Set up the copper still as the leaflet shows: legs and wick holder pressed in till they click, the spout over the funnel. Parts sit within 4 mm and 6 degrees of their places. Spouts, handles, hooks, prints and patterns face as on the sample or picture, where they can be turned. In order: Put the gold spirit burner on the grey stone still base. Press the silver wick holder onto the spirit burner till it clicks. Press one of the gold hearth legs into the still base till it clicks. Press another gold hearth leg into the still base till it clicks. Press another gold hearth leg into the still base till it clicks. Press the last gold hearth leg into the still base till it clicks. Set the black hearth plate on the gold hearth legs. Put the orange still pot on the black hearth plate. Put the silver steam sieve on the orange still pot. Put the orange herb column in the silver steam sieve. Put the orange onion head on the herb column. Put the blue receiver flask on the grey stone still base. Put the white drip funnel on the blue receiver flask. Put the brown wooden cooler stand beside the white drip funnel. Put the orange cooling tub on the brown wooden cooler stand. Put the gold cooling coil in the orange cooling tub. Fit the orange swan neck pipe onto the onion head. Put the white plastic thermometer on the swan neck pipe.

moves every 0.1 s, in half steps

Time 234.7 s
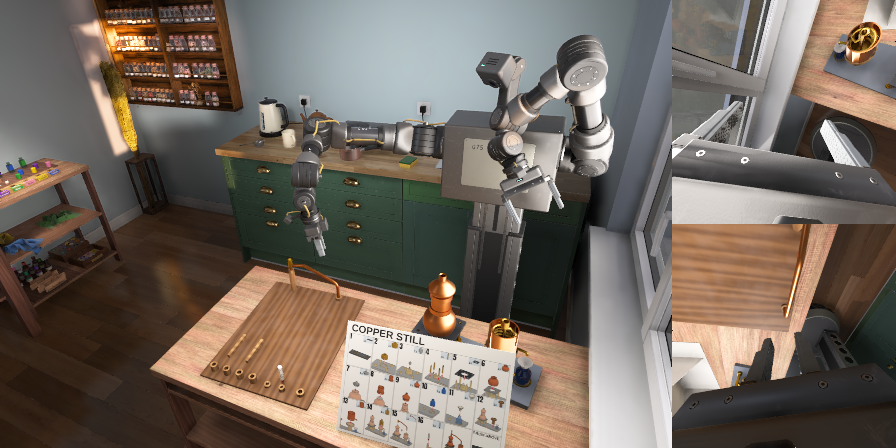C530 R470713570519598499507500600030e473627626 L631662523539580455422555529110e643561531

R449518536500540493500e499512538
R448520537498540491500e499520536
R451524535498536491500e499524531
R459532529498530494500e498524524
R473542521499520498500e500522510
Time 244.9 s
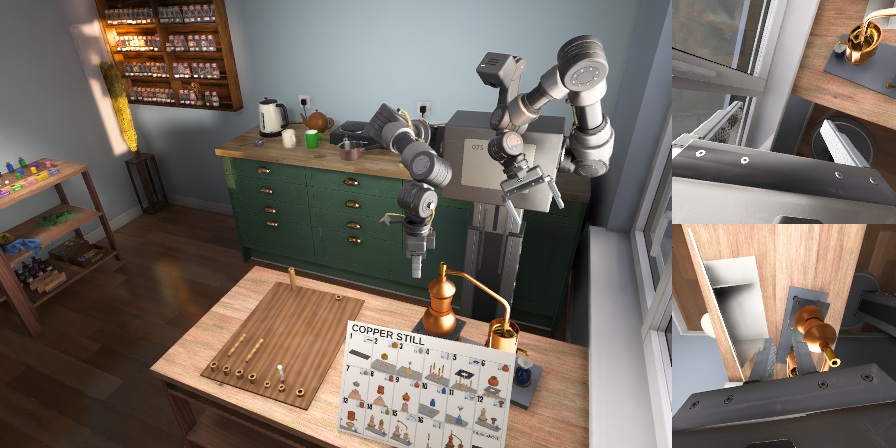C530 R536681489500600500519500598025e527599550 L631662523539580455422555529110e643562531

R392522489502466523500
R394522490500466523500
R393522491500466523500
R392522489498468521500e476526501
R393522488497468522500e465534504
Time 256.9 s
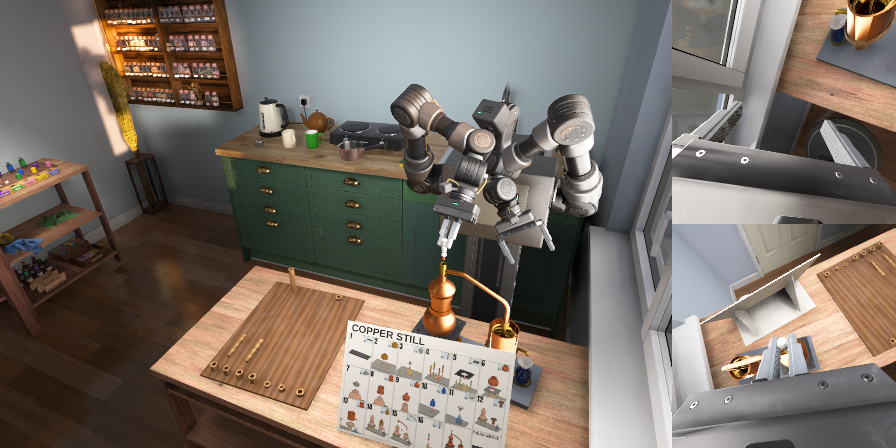C530 R559670502460577450422500562012e548594579 L631697523539580455422555529110e643597531

R500508500
R503514500
R503518500
R502518499
R500518500
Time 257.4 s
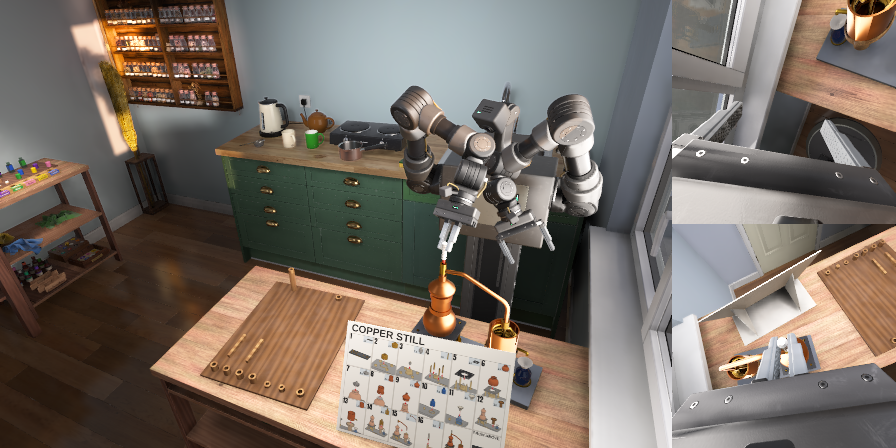C530 R559673502460577450422500562012e548595577 L631697523539580455422555529110e643597531

R498516501
R498516501
R500514500
hold
hold
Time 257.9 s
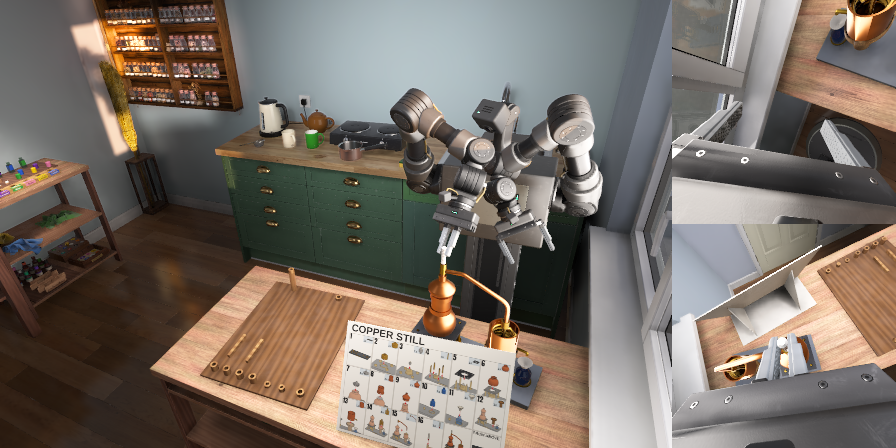C530 R559676502460577450422500562012e548596576 L631697523539580455422555529110e643597531

R500504500
R500504500500500500505
hold
hold
hold
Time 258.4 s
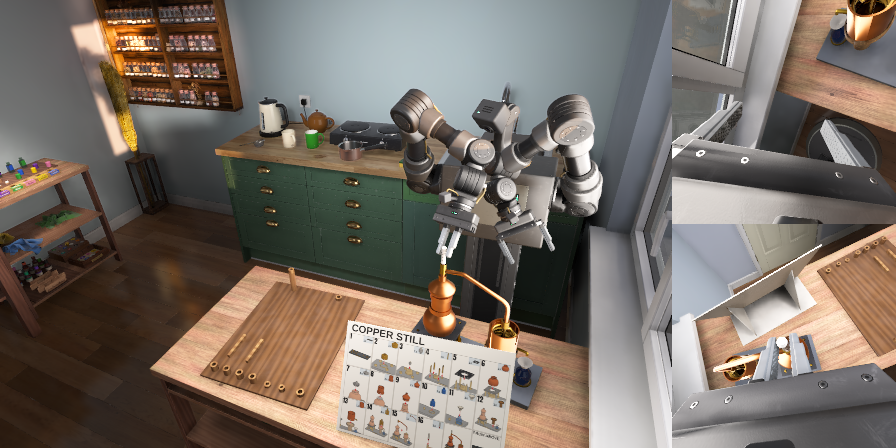C530 R559677502460577450422500562017e548597575 L631697523539580455422555529110e643597531

hold
hold
hold
hold
hold
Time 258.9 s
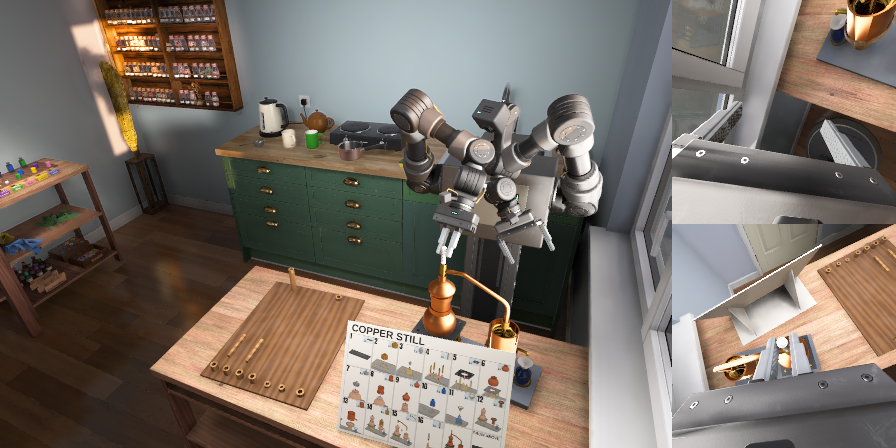C530 R559677502460577450422500562017e548597575 L631697523539580455422555529110e643597531

R500500500500500500524
hold
hold
hold
hold
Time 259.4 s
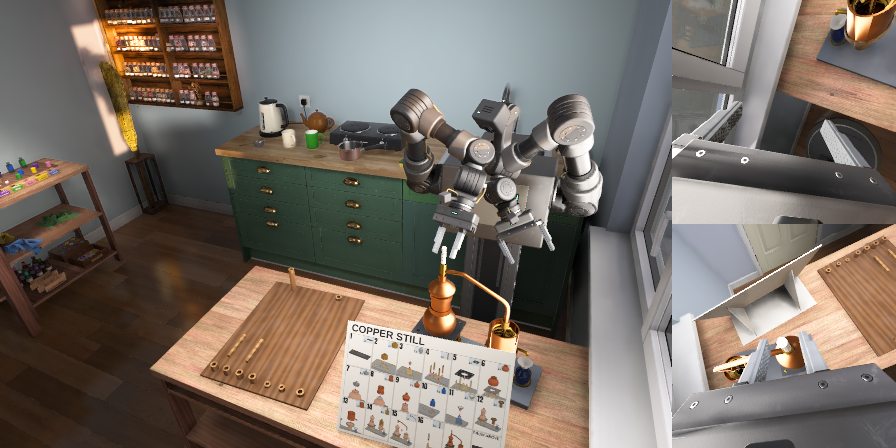C530 R559677502460577450422500562041e548597575 L631697523539580455422555529110e643597531

hold
hold
hold
R500486500
R501470502
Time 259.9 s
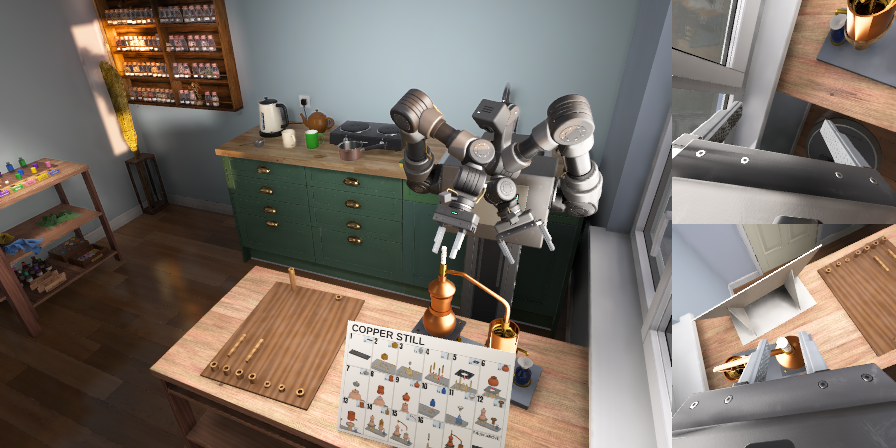C530 R559676502460577450422500562041e548596576 L631697523539580455422555529110e643597531

R502454509
R501446522
R501446544e498468557
R502454569
R502476589
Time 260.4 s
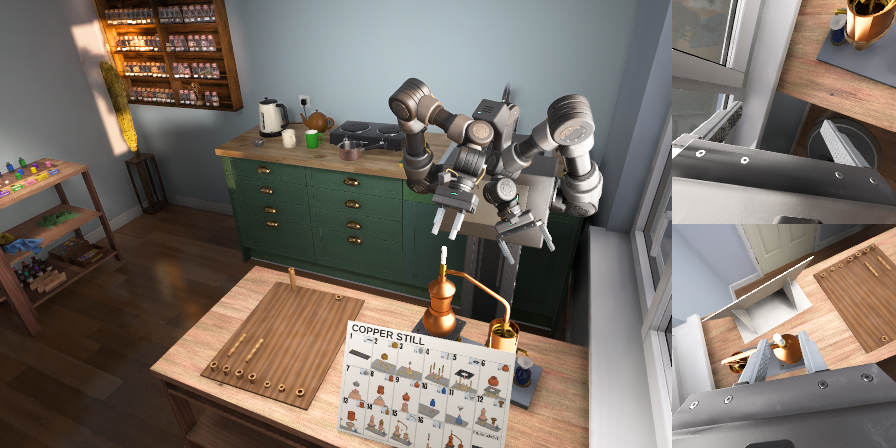C530 R560664510460577450422500562041e547590587 L631697522539580455422555529110e643596531

R503498600
R501510597
R501512584e491484554
R500510563
R501508542
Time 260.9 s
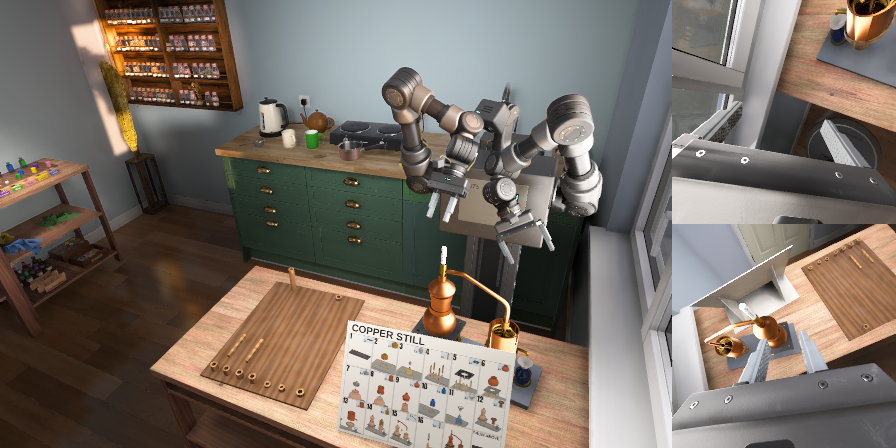C530 R560665532460576449422501562041e544586601 L631697523539580455422555529110e643597531

R501504522
R500502507
hold
hold
hold
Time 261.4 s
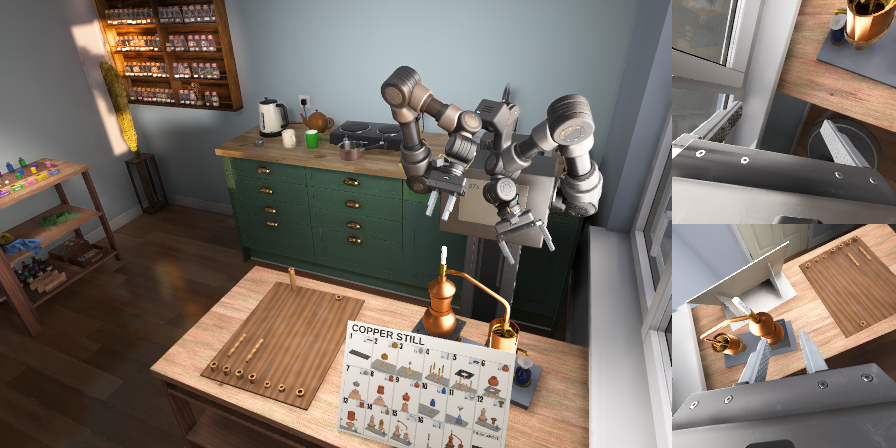C530 R560665535460577450422500562041e543585603 L631697523539580455422555529110e643597531

hold
hold
hold
hold
hold
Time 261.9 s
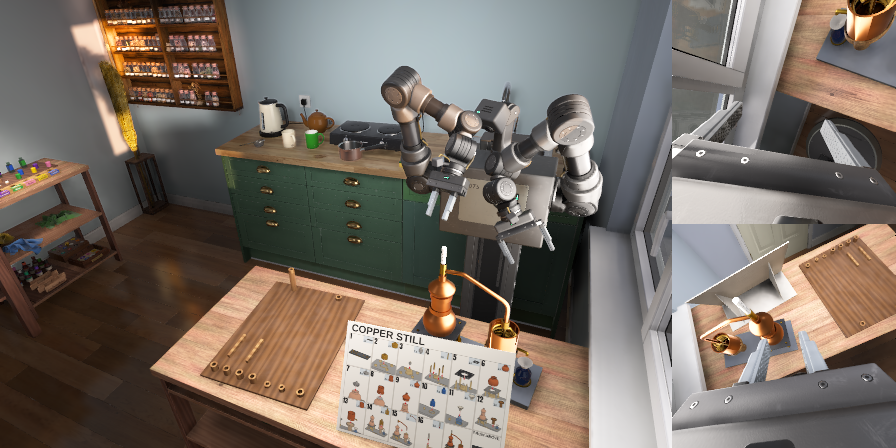C530 R560665535460577450422500562041e544585603 L631697523539580455422555529110e643596531

hold
hold
hold
hold
hold
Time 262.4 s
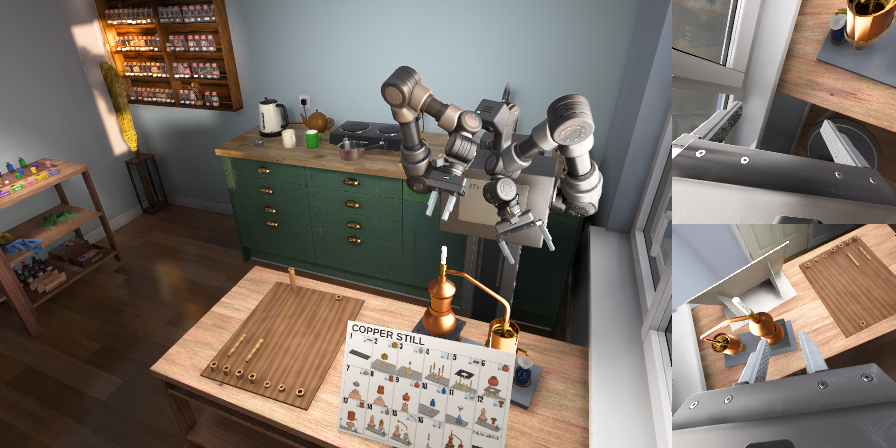C530 R560665535460577450422500562041e544585603 L631697523539580455422555529110e643596531

done
